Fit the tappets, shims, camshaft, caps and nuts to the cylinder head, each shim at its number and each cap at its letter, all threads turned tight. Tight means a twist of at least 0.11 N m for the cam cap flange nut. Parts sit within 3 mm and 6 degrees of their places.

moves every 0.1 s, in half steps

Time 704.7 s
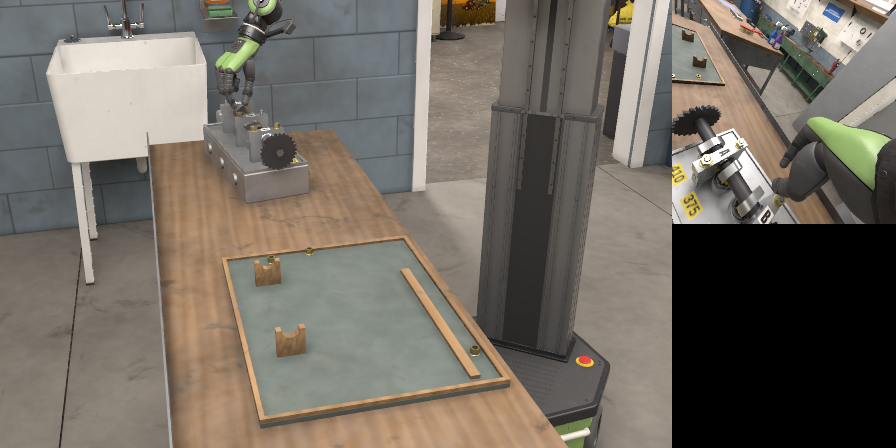C526 R442628679500600499431499428008t515530624i515563625m506543574r490540566e491524733

R502498494 B500500557
R502498494 B500500566
B499500571
B499500575
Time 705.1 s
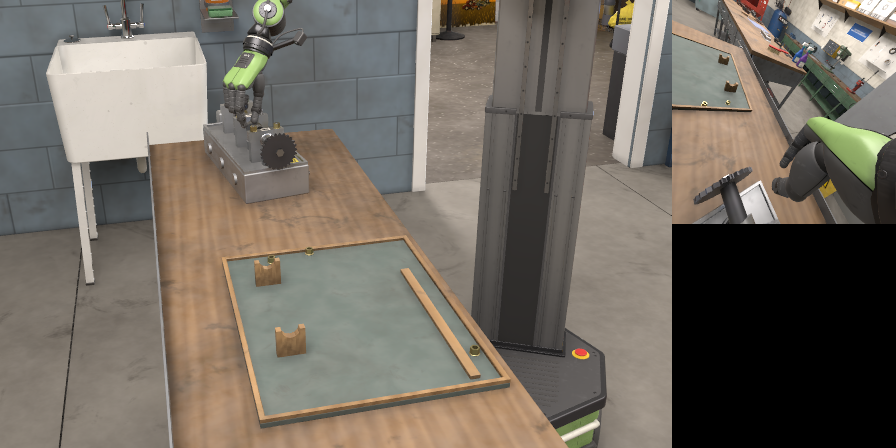C526 R452628644500600499446499416008t515530624i515563625m506543574r490540566e488524708

B499500576
R503498500 B499500573
B499500569
B499500561
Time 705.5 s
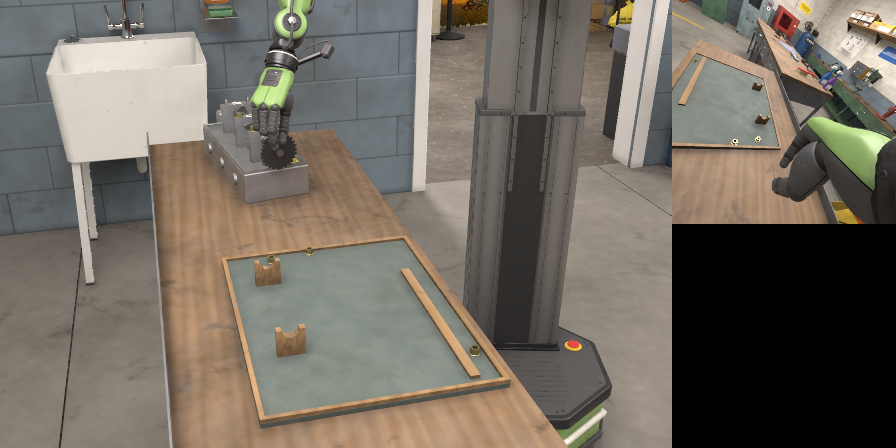C526 R470628610500600499465499406008t515530624i515563625m506543574r490540566e492524680

B499500551
R497500503 B499500539
B499500525
R497500503 B499500511
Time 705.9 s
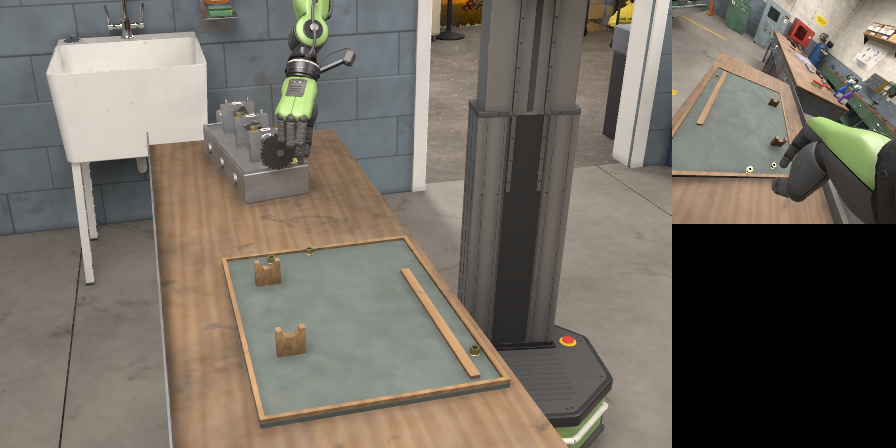C526 R481628595500600499475499403008t515530624i515563625m506543574r490540566e497524664

R497500503 B504501501
B514500495
B526500488
R502504491 B537499479
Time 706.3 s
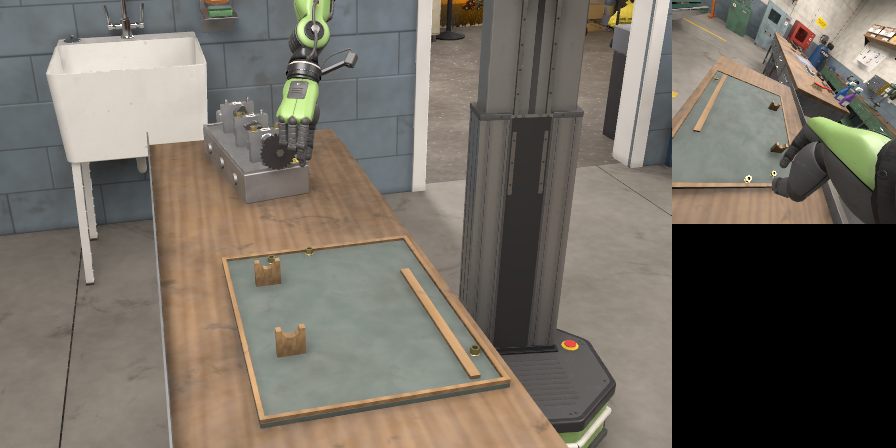C526 R482628590500600499475499403008t515530624i515563625m506543574r490540566e497524658

B546499475
B554498473
R499500502 B561497471
B565497470
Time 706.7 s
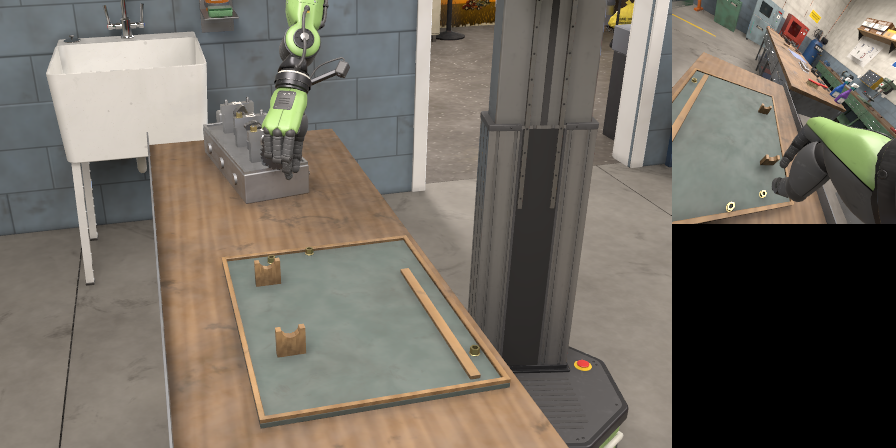C526 R475628574500600499469499405008t515530624i515563625m506543574r490540566e496524644

B568497473
B568497474
B567497475
B563497478
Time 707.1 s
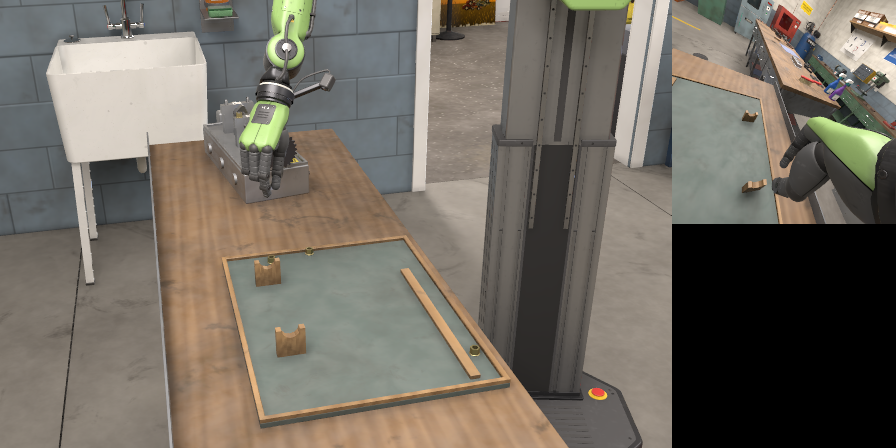C526 R467628555500600499462499407008t515530624i515563625m506543574r490540566e493524624

B558497480
B550497484
R502498501 B541498489
B531498494
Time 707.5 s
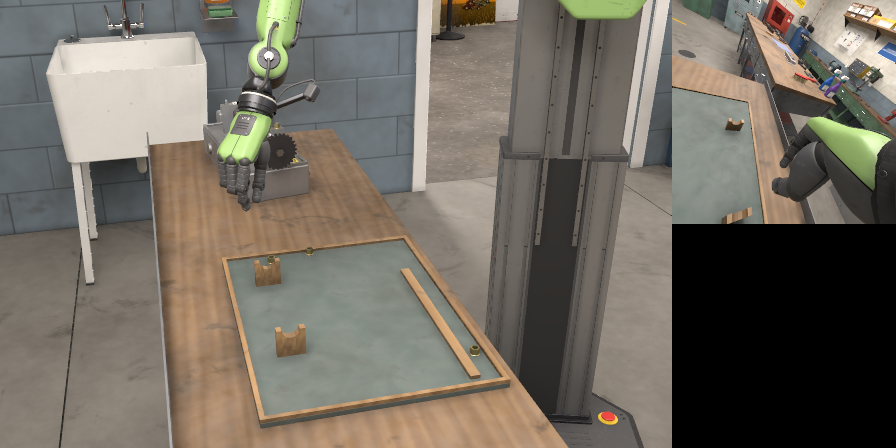C526 R461628543500600499458499409008t515530624i515563625m506543574r490540566e489524609

B520498496
B509498499
hold
hold
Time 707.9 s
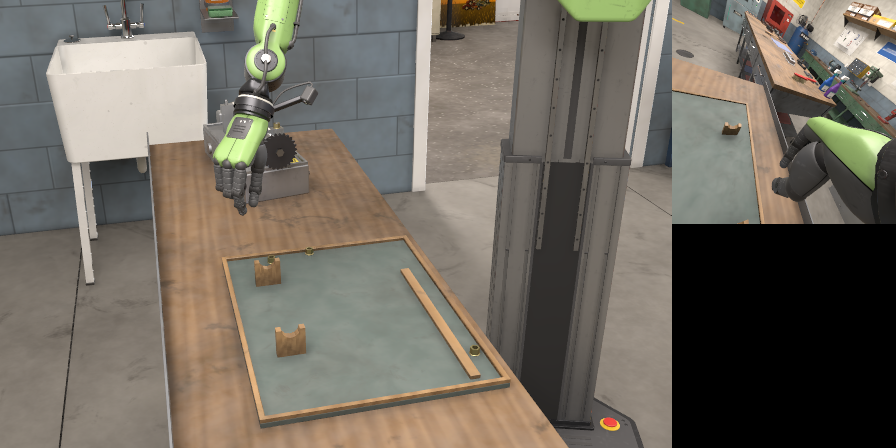C526 R460628540500600499457499410008t515530624i515563625m506543574r490540566e489524605

hold
hold
hold
hold
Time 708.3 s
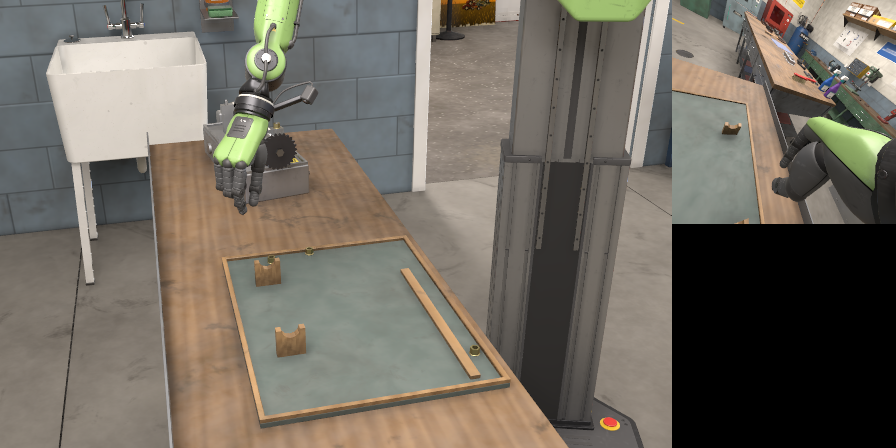C526 R460628540500600499457499410008t515530624i515563625m506543574r490540566e489524605

hold
hold
hold
hold
